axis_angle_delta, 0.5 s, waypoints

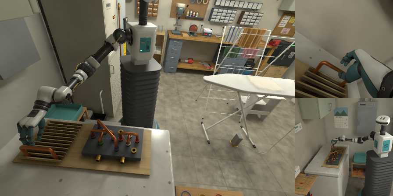R 547 -692 134, 42 -20 -89, 80 -38 47, 27, tips 15 26 124, 24 68 126, 6 68 125, -10 40 66, -22 39 60. Base. Camera 1054 -396 695, -72 33 -61, 36 93 8

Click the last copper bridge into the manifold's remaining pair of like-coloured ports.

position: 1.4 -0.5 -2.9; rotation: -0.64 -0.15 0.75 0.7; thumb: 0.0 0.0 0.0; index: 0.0 0.0 0.0; middle: 0.0 0.0 0.0; ring: 0.0 0.0 0.0; little: 0.0 0.0 0.0
base: 0.0 0.0 0.0
